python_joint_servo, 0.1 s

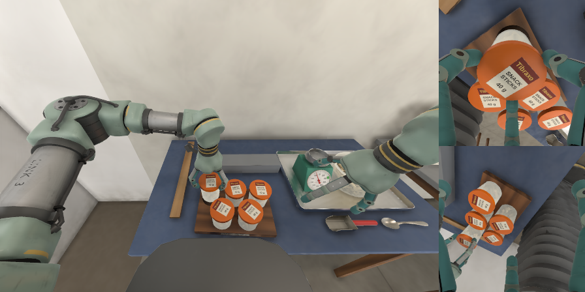R joints 104 79 -81 139 -108 103 36, 338 -292 1022, 21 22 -95, -97 13 -18, 142, tips 0 -83 146, 71 41 147, -71 41 146. L joints 99 19 -100 107 -113 98 52, 439 33 923, 0 1 -100, 100 -9 0, 79, tips 0 47 146, 41 -23 147, -41 -23 146. Torso joints 324. Base. Head 0 40. Camera 110 -2 1368, 76 0 -65, 0 -100 0
right.servo_j([1.819, 1.376, -1.409, 2.429, -1.879, 1.804, 0.632])
right.gripper.move(0.142)
right.move_thumb(0.000, -0.083, 0.146)
right.move_index(0.071, 0.041, 0.147)
right.move_middle(-0.071, 0.041, 0.146)
left.servo_j([1.734, 0.328, -1.739, 1.871, -1.980, 1.706, 0.912])
left.gripper.move(0.079)
left.move_thumb(0.000, 0.047, 0.146)
left.move_index(0.041, -0.023, 0.147)
left.move_middle(-0.041, -0.023, 0.146)
torso.move(0.324)
base.move(0.000, 0.000, 0.000)
head.move(0.000, 0.699)

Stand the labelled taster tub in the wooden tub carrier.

right.move_thumb(0.000, -0.083, 0.147)
right.move_index(0.070, 0.041, 0.147)
left.servo_j([1.720, 0.329, -1.743, 1.873, -1.989, 1.696, 0.919])
left.gripper.move(0.064)
left.move_thumb(0.000, 0.038, 0.145)
left.move_index(0.028, -0.015, 0.145)
left.move_middle(-0.028, -0.016, 0.144)
head.move(0.001, 0.699)
